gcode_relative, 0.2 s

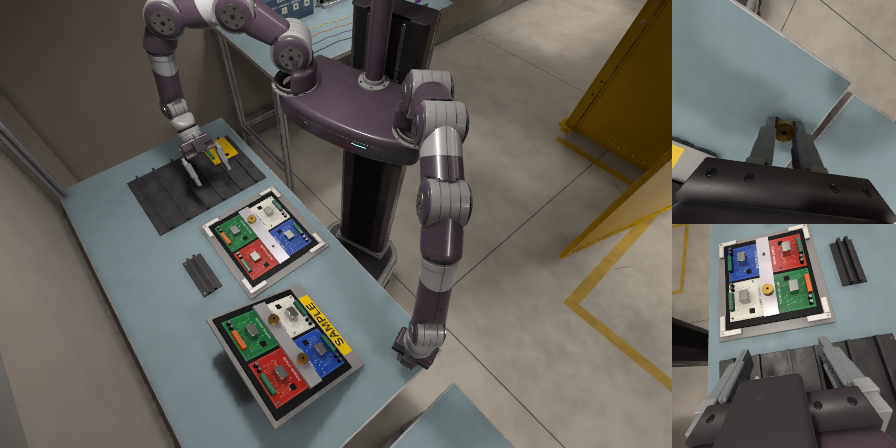R 313 -355 965, 21 59 -78, 94 -34 0, 94. L 476 418 865, 1 0 -100, 1 100 0, 25. Base. Camera 787 373 1835, -49 -28 -83, -52 86 1

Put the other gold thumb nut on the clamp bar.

T1 G91 G1 X0.1 Y0.3 Z0.1
T2 G91 G1 X-1.7 Y-9.4 Z16.5 A0.0 B0.1 C2.5 S15.1
